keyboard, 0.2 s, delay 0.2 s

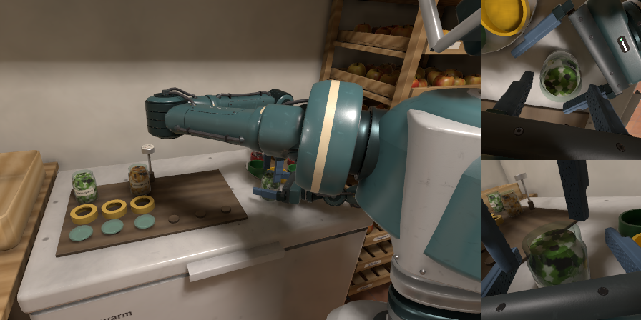R 95 458 760, -90 10 42, 42 0 91, 108. L 112 415 749, 1 100 0, 29 0 -96, 69. Base. Camera 506, 2 45 89, 100 -5 0

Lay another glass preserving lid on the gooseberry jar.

L> a34 f1 s17 q5 x6
